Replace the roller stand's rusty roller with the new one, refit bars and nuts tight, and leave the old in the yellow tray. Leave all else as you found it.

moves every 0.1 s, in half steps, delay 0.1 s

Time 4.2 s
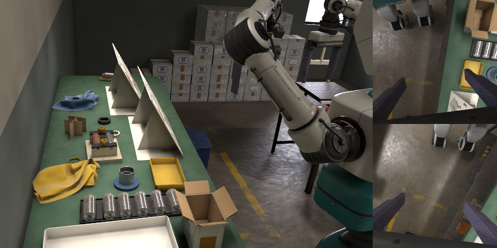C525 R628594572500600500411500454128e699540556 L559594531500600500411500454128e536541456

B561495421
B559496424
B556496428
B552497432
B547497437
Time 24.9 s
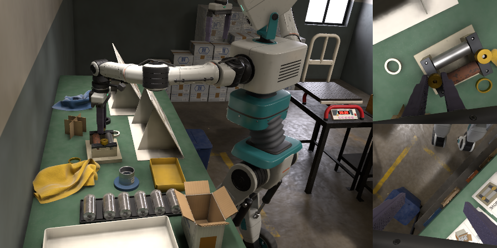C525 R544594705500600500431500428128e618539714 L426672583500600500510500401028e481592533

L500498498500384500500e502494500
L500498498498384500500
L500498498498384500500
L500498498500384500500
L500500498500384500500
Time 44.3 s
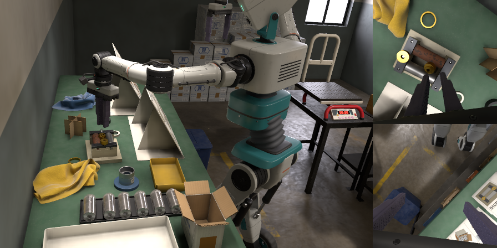C525 R544594705500600500431500428128e618539714 L429662577500600500423500564013e485592527

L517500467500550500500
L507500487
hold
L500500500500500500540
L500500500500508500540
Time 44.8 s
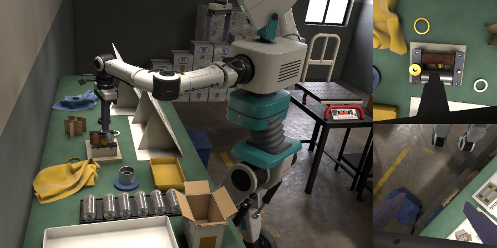C525 R544594705500600500431500428128e618539714 L432662569500600500450500587000e490595521

L500500498500520500540
L501500496500538500540
L500498492500554500534
L500498490500566500500
L500500490500572500500
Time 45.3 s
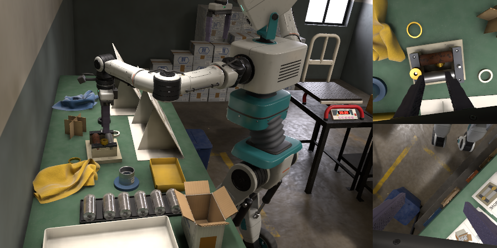C525 R544594705500600500431500428128e618539714 L433662568500600501476499597047e491595521

L502500490500574500500
L502498490500574500500
L500498492500574500500
L500500492500574502500
L500500490500574502500
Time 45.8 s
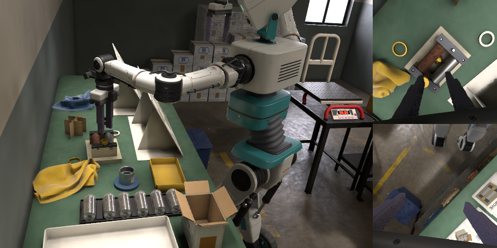C525 R544594705500600500431500428128e618539714 L433662566500600501543499590047e492596519

L502500490498574500500
L502500490498574500500
L500498490500574500500
L500498490500574500500
L500500490500574500500
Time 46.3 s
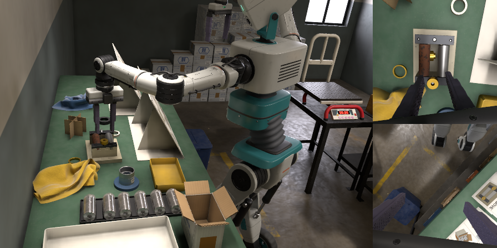C525 R544594705500600500431500428128e618539714 L433662563499600500591501541047e493596518

L502500492500574500500
L502500492498574500500
L502498490498576500500e502508498
L500498490500576498500
L500500490500574498500
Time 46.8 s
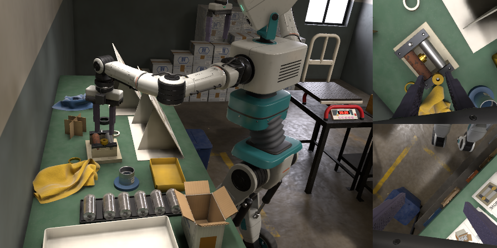C525 R545594705500600500431500428128e618540714 L433661560500600500594500465047e495597517

L500502490500574500500
L502504490500574500500
L502508492500572500500
L500520492500560500500
L501536494498542500500
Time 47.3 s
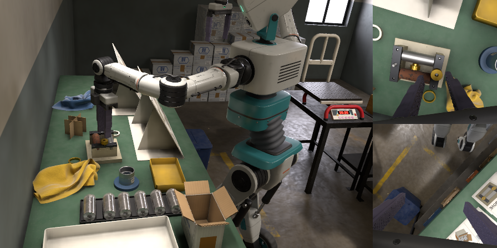C525 R544594705500600500431500428128e618540714 L433663558500600501551500414047e496597516

L501542496498522500500
L500538500500508500500
L500524500
L500510500500500500460
L500502500500500502460
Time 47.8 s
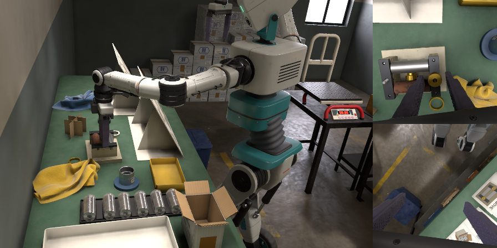C525 R544594705500600500431500428128e618540714 L434672557500600500538500407047e496597516

L500500500500500502460
hold
L500500500500500500466
hold
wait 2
L500500500500450500500
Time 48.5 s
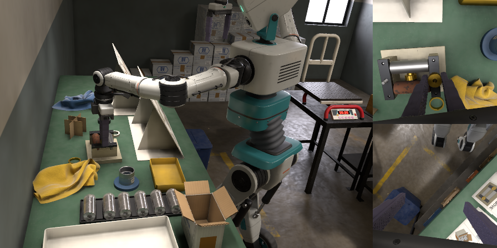C525 R544594705500600500431500428128e618540714 L434672557499600500538500407028e496597516

L500500500500402500500
L500500500500386500500
L500500502500384500500
L500500502500384500500
L498500502500384500500
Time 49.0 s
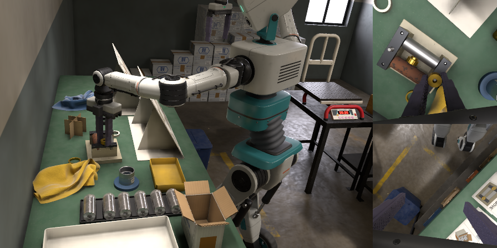C525 R544594705500600500431500428128e618540714 L434672557500600499596500472028e496597516

L498500502500384500500
L498500502500384502500
L498500502500384502500
L498500502500384502500e502504498
L498500502500384502500
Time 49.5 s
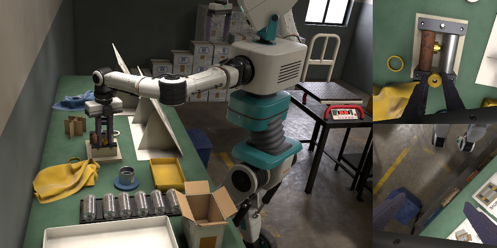C525 R544594705500600500431500428128e618540714 L434672557501600500577500564028e495596516

L498500502500384502500
L496500501500384502500
L496500499500384502500
L496500499498384502500
L496500499498384502500
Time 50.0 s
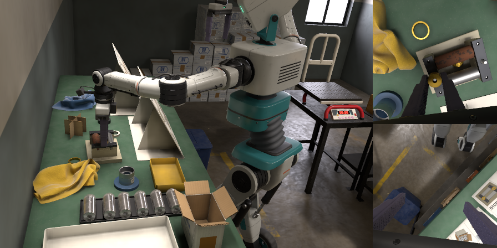C525 R545594705500600500431500428128e618541714 L434671557501600500468500595028e496596516

L496500499498382502500
Re500498500 L496500499498382502500e500506500
L496500499498384502500
L498498500500392500511
L498500500500432500500
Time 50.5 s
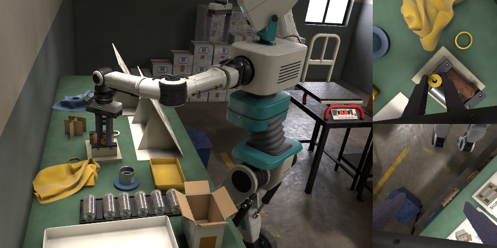C525 R545594705500600500431500428128e618540714 L434671557500600500401500516028e496597516

hold
hold
hold
L500500498500500500500
L500498498500508500500
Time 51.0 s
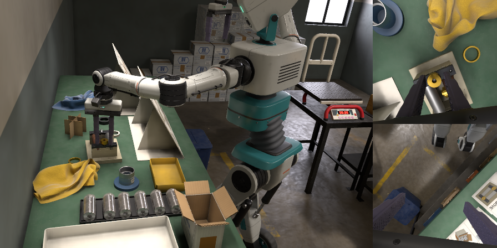C525 R544594705500600500431500428128e618540714 L433671557500600500400500496039e496597516

L500500500500548500500
L500500500500592500500
L500500500500612500500
L500500500500616500500
L500500500500616500500
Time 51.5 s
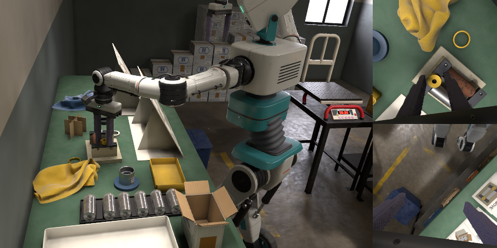C525 R544594705500600500431500428128e618540714 L434671557500600500420500560039e496597516

L500500500500616500500
L500500500500616500500
Re500498500 L500500500500616500500e500506500
L500500500500616500500
L498498502500616500500
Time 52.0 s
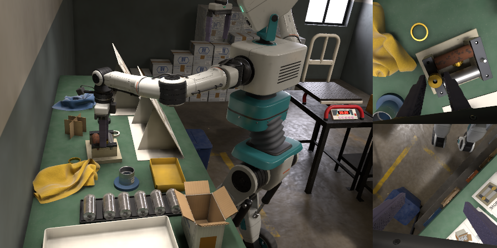C525 R544594705500600500431500428128e618540714 L434671557500600500516500599039e496597516

L500502500500616500500
L500500500500616500500
L500500500500616500500
L500500500500616500500
L500500500500616500500
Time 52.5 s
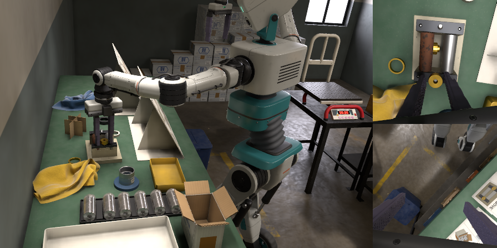C525 R544594705500600500431500428128e618540714 L433671557500600500591500542039e496597516

L500500500500616498500
L500500500500616498500
Re500500502 L500500500500616500500e500506500
L500500500500616500500
L500498500500608500461
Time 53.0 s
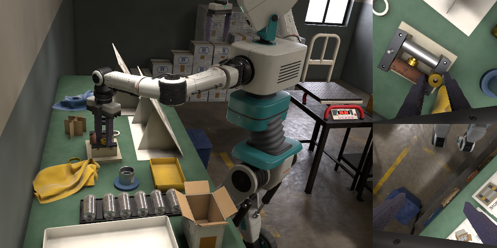C525 R544594705500600500431500428128e618540714 L433671557500600500572500430039e496597516

L500502498500566500500
L500500500500524500500
hold
hold
hold
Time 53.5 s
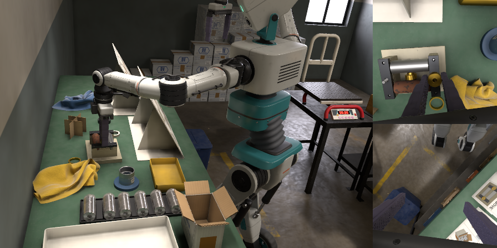C525 R544594705500600500431500428128e618540714 L433671557500600500538500407028e496597516

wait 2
L500500502500452500500
L500500502500402500500
L500500502500384500500
L500500502500384500500
L500500502500384500500
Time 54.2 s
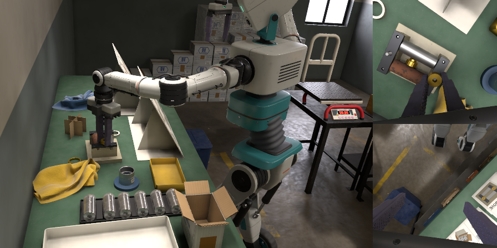C525 R544594705500600500431500428128e618540714 L434671557500600500592500462028e496596516

L498500502500384500500
L497500504500384500500e498504502
L497500504500382500500
L495500503500382500500
L495500503500384502500
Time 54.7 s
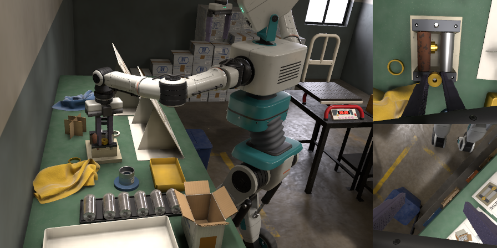C525 R545594705500600500431500428128e618541714 L434671557501600500577500564028e496597516

L495500503500384502500
L494500501500384502500
L494500501500384502500
L494500501500382502500
Re500498500 L494500501500382502500e500506500
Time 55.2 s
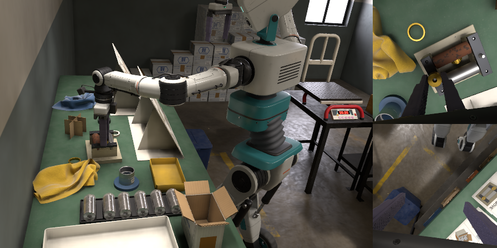C525 R545594705500600500431500428128e618541714 L434671557501600500479500598028e496596516

L494500499498382502500
L494500499498382502500
L494500499498384502500
L494500497498384502500
L494500497498390500511
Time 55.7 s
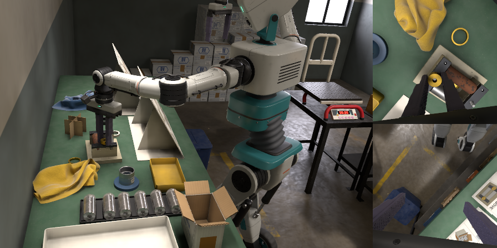C525 R545594705500600500431500428128e618540714 L434671558500600501404500527028e496597516

L496500497498430500500
hold
hold
hold
L498500500500500500500
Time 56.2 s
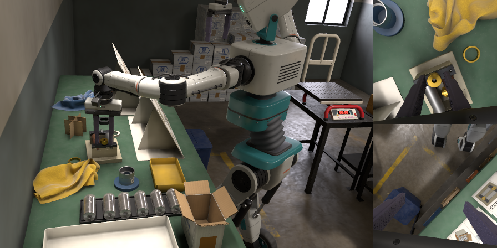C525 R544594705500600500431500428128e618540714 L433671557500600500400500496039e496597516

L500500500500508500500
L500500500500548500500
L500500500500592500500
L500500500500612500500
L500500500500616500500
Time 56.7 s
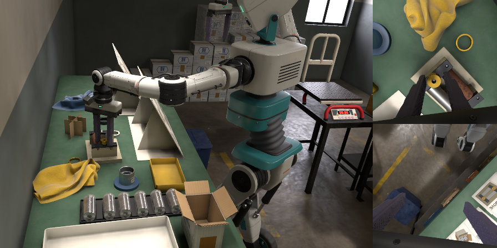C525 R544594705500600500431500428128e618540714 L433671557500600500409500541039e495596516

Re500498500 L500500500500616500500e502506498
L500500500500616500500
L500498500500616500500
L500502498500616500500
L500500500500616500500
